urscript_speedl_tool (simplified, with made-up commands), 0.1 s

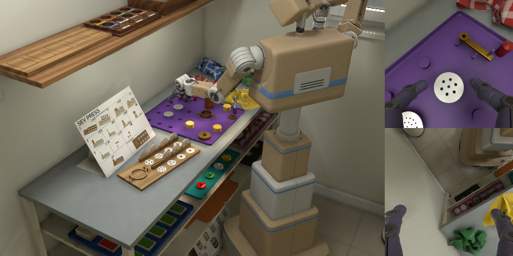R 702 958 2356, 0 100 0, -92 0 -39, 126, tips 0 -74 146, 0 74 147. L -87 1229 2261, -14 81 57, 97 0 25, 64, tips 0 40 146, 0 -40 147. Base. Camera 1285, 0 53 85, 100 0 0

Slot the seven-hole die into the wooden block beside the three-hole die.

right: speedl(in_tool([0.000, 0.000, 0.000, 0.00, 0.00, 0.00]), a=5)
right: rq_move(0)
right: set_thumb([0.000, 0.000, 0.000])
right: set_index([0.000, 0.000, 0.000])
left: speedl(in_tool([-0.042, 0.001, 0.055, 0.00, 0.00, 0.00]), a=5)
left: rq_move(126)
left: set_thumb([0.000, 0.000, 0.000])
left: set_index([0.000, 0.000, 0.000])
set_base([0.000, 0.000, 0.00])
